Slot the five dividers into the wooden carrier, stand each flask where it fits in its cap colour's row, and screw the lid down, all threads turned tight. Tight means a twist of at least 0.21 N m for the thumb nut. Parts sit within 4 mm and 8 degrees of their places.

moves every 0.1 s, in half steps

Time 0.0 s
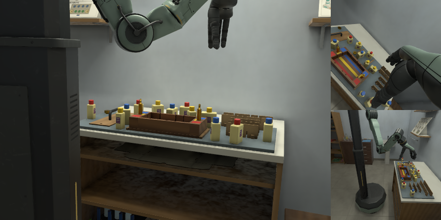C511 R542500525500600500507500600115t519487648i527625649m505626650r484626645e479495477

hold
Rm500498500
Ri497500500m500477498r500488501
Ri495500500m501448482r500451492
Ri493500499m502435455r502430465
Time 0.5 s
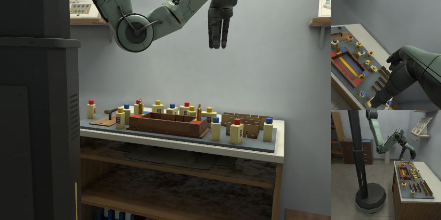C511 R542500525500600500507500600099t519487648i524624649m506586640r483593643e479495477

Rm502453449r503439438
Rm502479464r504471444
hold
Rm501498492
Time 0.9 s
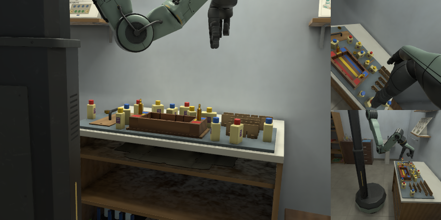C511 R542500525500600500507500600080t520487647i520621650m508552595r487548581e479495477

Ri500501500m500500494
R501506496500506500500t500503501i500497500
R504516491502516499500t500507501i500494500
R506526484504526499500t500510501i500491500
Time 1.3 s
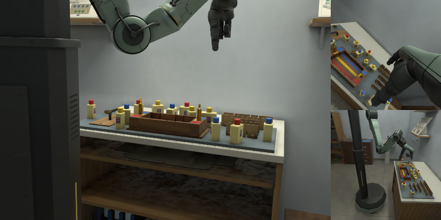C511 R542502523500600501516499599073t520492649i520616650m508553590r487548580e477496476

R507534480504534499500t500511500i500490500
R508542475504542499500t500510500i500490500
R509548471504548499500t500510500i500489500
R510550468503552497500t500511500i500489500
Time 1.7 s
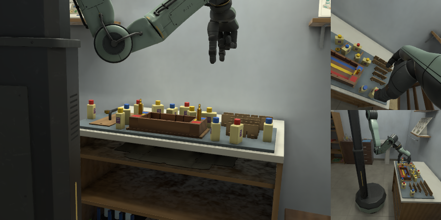C511 R544512517501600504548496588053t520505649i520602650m508553590r487548580e465502472

R510552468503552495500t500512500i500489500
R509552471505550495500t500511500i500489500
R509552471505552495500t500510500i500489500
R507550471502552493500t500510500i500489500
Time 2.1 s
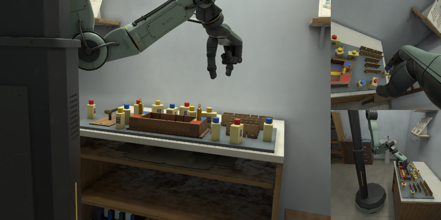C511 R547523511505600506578492562033t520518649i520589650m508553590r487548580e450507469

R507550471500550494500t500510500i500489500
R505546474501544496500t500510500i501489500
R505538478501536496500t500510500i500494500
R504530484501530496500t500510500i501494500
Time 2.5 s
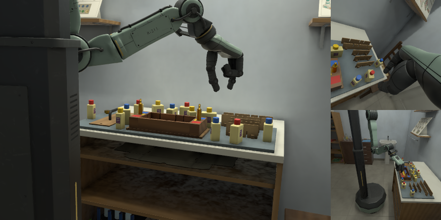C511 R548532505510599505593489535016t520530649i521578650m508553590r487548580e439509467

R503522489499522496500t500502499i500495499r500500499
R500512494499512496500t501512497i503484496m500500497r500501497
R499504498499504498500t500501500i500499500m500499500r500501500
Rt499502501i499504501m500500501r500500501
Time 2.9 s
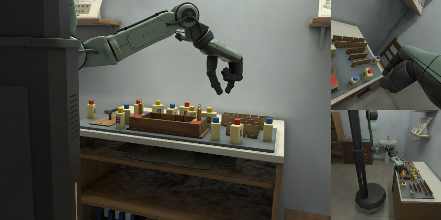C511 R549535504512599503595488527004t520538648i522569649m508552589r487549579e436510467

Rt500498501i499505501
Rt501510497i501490497m500500498r500500498
Rt500501500i500502500m500500499r499500500 B500500499
Rm500500501 B500500497
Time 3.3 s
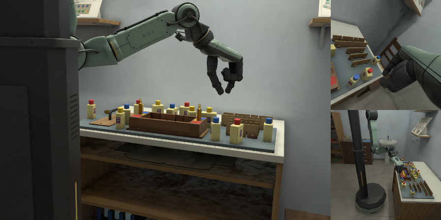C511 R549535504512599503596488527001t520541647i522569649m508552588r486548579e436510467

Ri499508502m500500501r500500501 B500500493
B500500489
B500500486
B500500482
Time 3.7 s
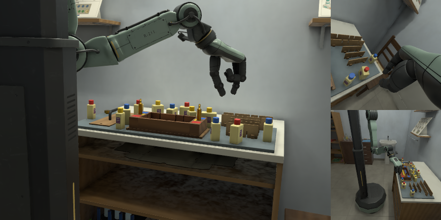C511 R551535499512599503596488524007t520537649i521575650m508552590r487549580e437510466

B500500479
B500500476
B500500473
R501500498 B500500470
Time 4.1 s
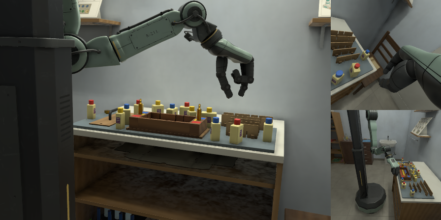C511 R555535489512599502598488516007t520537649i521575650m508552590r487549580e438510466

B500500467
B500500463
B500500460
B500500458
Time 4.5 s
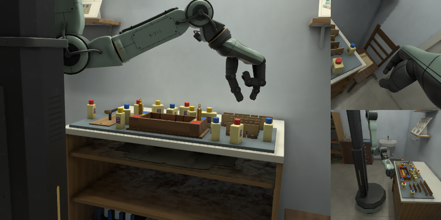C511 R559535473512599501599488504007t520537649i521575650m508552590r487549580e441510464

B500500456
B500500453
B500500450
B500500447
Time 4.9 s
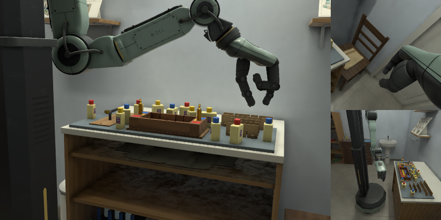C511 R562535453512599499599488489007t520537649i521575650m508552590r487549580e443510461

B500500445
B500500443
R500500500500502500500 B500500441
B500500440
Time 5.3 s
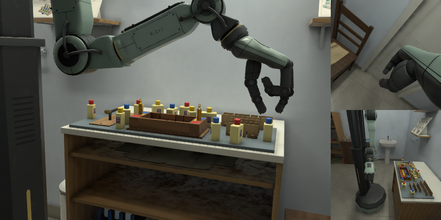C511 R562535428512599497595488471007t520537649i521575650m508552590r487549580e446510458

B500500438
B500500436
B500500435
B500500433
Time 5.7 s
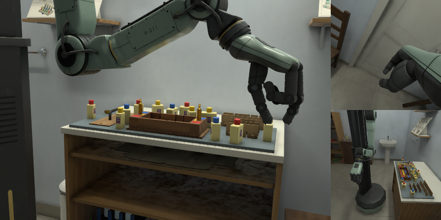C511 R556535401511599494587488453007t520537649i521575650m508552590r487549580e449510454

B500500432
B500500431
B500500430
B500500430
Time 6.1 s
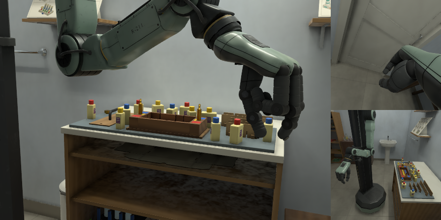C511 R543535374509599492575488435007t520537649i521575650m508552590r487549580e450510448

B500500430
B500500430
B500500429
B500500429
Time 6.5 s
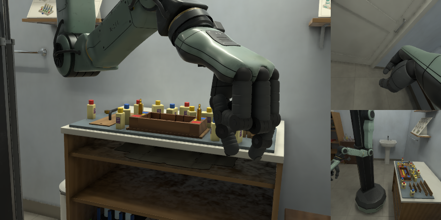C511 R525535350507599490559488420007t520537649i521575650m508552590r487549580e450510443

B500500429
B500500430
B500500430
B500500431
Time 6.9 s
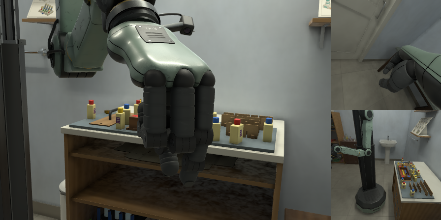C511 R502535330505599489540488409007t520537649i521575650m508552590r487549580e449510437

B500500432
B500500433
B500500434
B500500435
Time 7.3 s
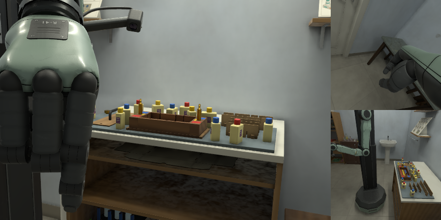C511 R477535317503599488521488403007t520537649i521575650m508552590r487549580e447510432

B500500437
B500500439
B500500441
B500500442
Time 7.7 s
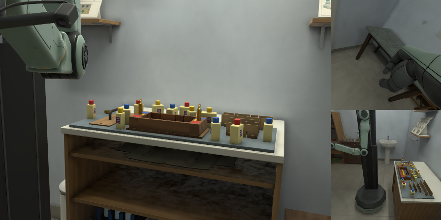C511 R452535309500599488502488401007t520537649i521575650m508552590r487549580e445510428

B500500444
B500500447
B500500449
B500500451
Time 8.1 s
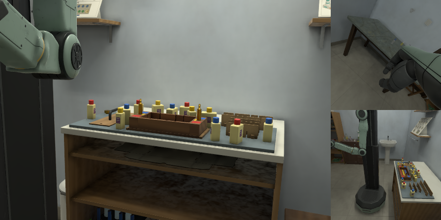C511 R430535307498599488486488402007t519537649i521575650m508552590r487549580e442510425

B500500454
B500500457
B500500460
B500500463
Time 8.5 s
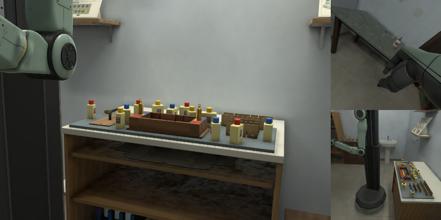C511 R412535307497599488473488405007t520537649i521575650m508552590r487549580e439510423

B500500465
B500500468
B500500472
B500500475
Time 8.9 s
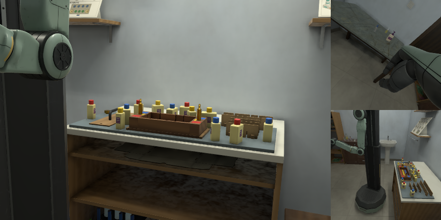C511 R399535309496599489464488408007t520537649i521575650m508552590r487549580e437510422

B500500478
B500500481
R502500499 B500500485
R502500499500498500500 B500500488
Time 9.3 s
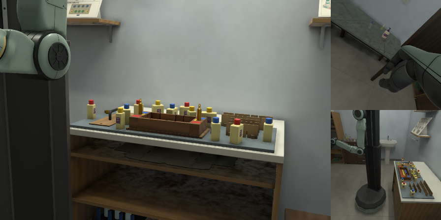C511 R392535311495599489459488410007t520537649i521575650m508552590r487549580e436510421

B500500491
B500500495
hold
B502500505
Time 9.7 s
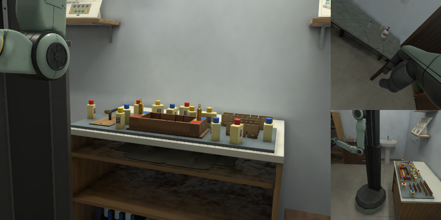C511 R390535311495599489459488410007t519537649i521575650m508552590r487549580e435510421

B506500513
B510500521
R506500498 B513500529
B517501537
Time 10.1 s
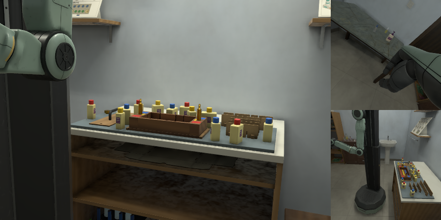C511 R403535306496599488465488407007t519537649i521575650m508552590r487549580e439510419

B520501544
B522501548
R502500499 B524501553
B527501558
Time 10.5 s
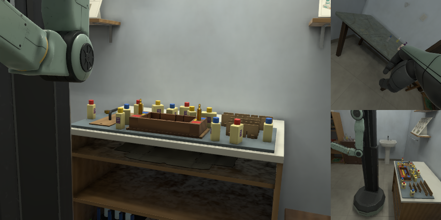C511 R433535297498599488480488403007t519537649i521575650m508552590r487549580e450510415

B529502562
B530502564
B530502563
B530502564
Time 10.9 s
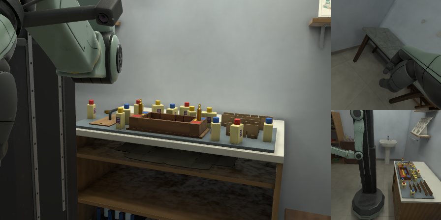C511 R473535293500599488500488401007t519537649i521575650m508552590r487549580e466510412

B529502564
B528502561
B527502558
B526502554
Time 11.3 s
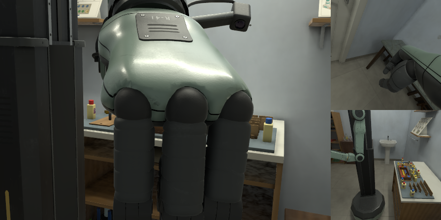C511 R510535297502599488519488403007t520537649i521575650m508552590r487549580e481510413

B523501549
B520501542
B517501537
B514501531
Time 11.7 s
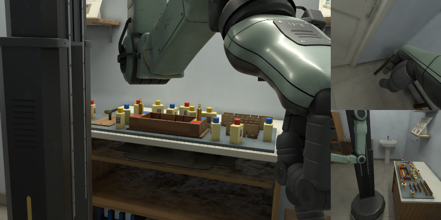C511 R535535304504599488531488406007t520537649i521575650m508552590r487549580e492510414

B511501523
B507501515
R496500499 B503500507
hold
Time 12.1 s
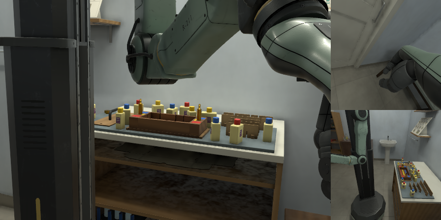C511 R542535306504599488535488407007t520537649i521575650m508552590r487549580e496510416

hold
R500498500
hold
hold
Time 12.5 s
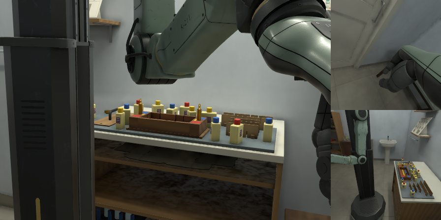C511 R541535306504599489535488407007t520537649i521575650m508552590r487549580e496510416

hold
hold
R501484502504496501500
R502470506509492504500
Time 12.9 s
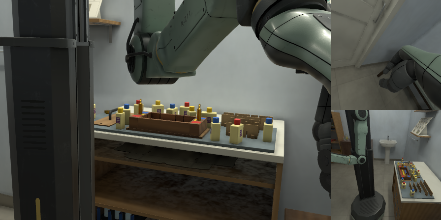C511 R542532307504599491537490407007t519537649i521575650m508552590r487549580e496510414

R504468515519482509500
R509474535528474513500
R515476566529466517500
R522480598527460518500
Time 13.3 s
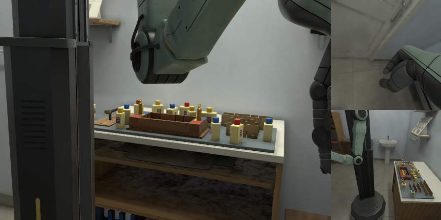C511 R544527319493599509556511418007t519537649i521575650m508552589r487549580e499508406

R525484618523460515500
R524488624518464514500
R523494626513468511500
R523496626510470508500
